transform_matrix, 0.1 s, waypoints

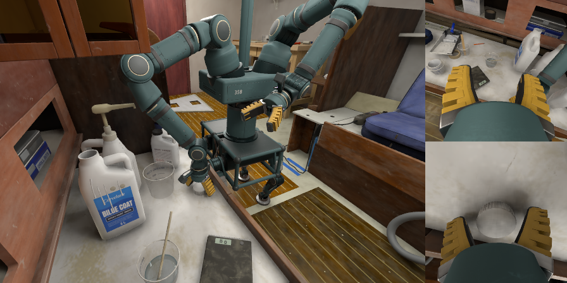R 287 -342 12, 0 0 -100, -84 -54 0, 79. L 450 -213 366, 26 -89 -37, -96 -28 0, 69. Camera 881 -535 592, -80 34 -49, 39 92 0
right matrix: 0.542 -0.840 -0.002 0.287 -0.840 -0.542 0.002 -0.342 -0.003 0.001 -1.000 0.012; gripper: 0.079
left matrix: 0.100 -0.960 0.261 0.450 -0.352 -0.279 -0.893 -0.213 0.931 -0.003 -0.366 0.366; gripper: 0.069

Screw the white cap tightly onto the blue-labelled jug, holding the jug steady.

right matrix: 0.542 -0.841 -0.002 0.287 -0.841 -0.542 0.001 -0.342 -0.002 0.001 -1.000 0.012; gripper: 0.034
left matrix: 0.100 -0.960 0.261 0.451 -0.352 -0.279 -0.893 -0.212 0.931 -0.003 -0.366 0.366; gripper: 0.067
